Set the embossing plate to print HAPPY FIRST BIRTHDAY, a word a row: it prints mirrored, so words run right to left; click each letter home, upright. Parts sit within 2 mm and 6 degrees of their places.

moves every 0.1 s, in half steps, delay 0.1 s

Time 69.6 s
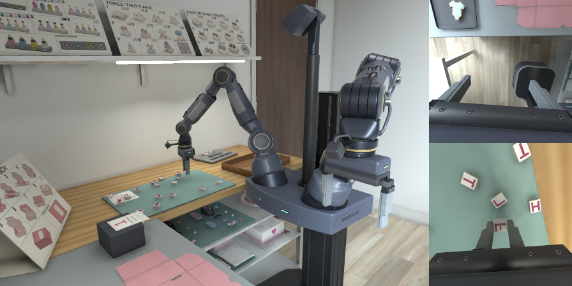C513 R459621609500600501461500592025e511505601 L567573390500600500444500583110e609503456

R518470543498534501500
R522484554498538501500
R524494556500540500500
R525500557502540499500
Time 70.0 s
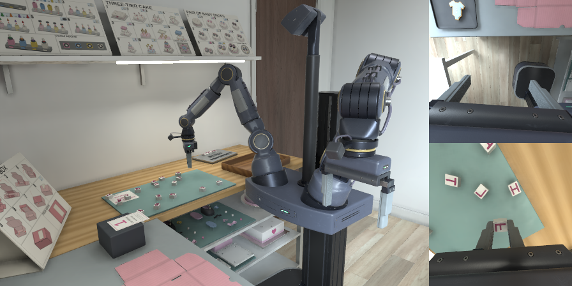C513 R463615619500600500488500599025e517503602 L567573390500600500444500583110e609503456

R525500557502540499500
R527500556500538500500
R525498557500538500500
R526498559500540500500
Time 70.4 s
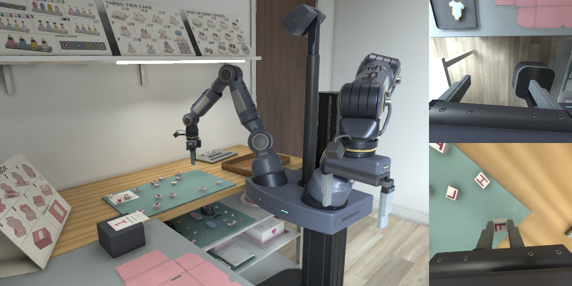C513 R468615631500600500517500599025e517503604 L566573390500600500444500583110e608503455

R525500557500540500500
R525500557500540500500
R525500557500538500500
R524498556501538502500
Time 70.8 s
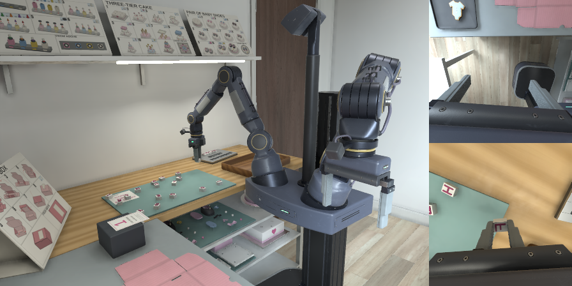C513 R472616642501600500541500591025e516504605 L566573390500600500444500583110e608503455

R527498556501538502500
R527498556500538500500
R525500555500538500500
R524500556500540500500
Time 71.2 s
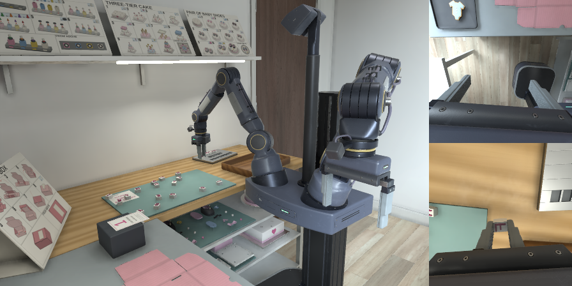C513 R477615653500600500564500577025e514505607 L567573390500600500444500583110e608503455

R525500557500540500500
R525498557500538500500
R525498557500538500500
R525498557501540502500
